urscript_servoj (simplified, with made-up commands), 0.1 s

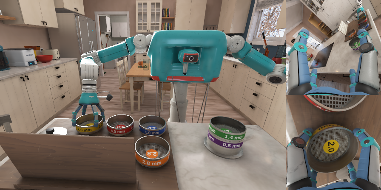R joints 24 71 -28 101 66 -73 70, 468 -462 43, 30 1 -95, 70 -68 21, 111, tips 0 -63 124, 62 0 124, 0 61 123, -62 0 124. L joints 9 54 30 102 -54 76 -139, 415 401 339, 47 -88 -9, -88 -47 -3, 126, tips 0 73 123, 73 0 123, 0 -73 123, -73 0 123. Torso joints 546. Base. Camera 1006 -193 375, -93 -7 -35, -7 100 0
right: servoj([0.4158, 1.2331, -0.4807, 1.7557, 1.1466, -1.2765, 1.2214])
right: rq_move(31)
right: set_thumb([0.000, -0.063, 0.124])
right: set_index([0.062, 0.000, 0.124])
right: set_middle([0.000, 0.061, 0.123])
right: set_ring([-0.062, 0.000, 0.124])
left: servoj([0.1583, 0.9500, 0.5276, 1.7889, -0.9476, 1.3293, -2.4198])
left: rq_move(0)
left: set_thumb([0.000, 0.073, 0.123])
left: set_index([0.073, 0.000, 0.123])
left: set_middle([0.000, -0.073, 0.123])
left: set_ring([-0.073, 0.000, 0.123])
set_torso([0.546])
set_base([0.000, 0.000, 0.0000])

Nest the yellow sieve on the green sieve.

right: servoj([0.4219, 1.2398, -0.4752, 1.7616, 1.1548, -1.2865, 1.2236])
right: rq_move(63)
right: set_thumb([0.000, -0.056, 0.126])
right: set_index([0.049, 0.000, 0.126])
right: set_middle([0.000, 0.047, 0.125])
right: set_ring([-0.049, 0.000, 0.126])
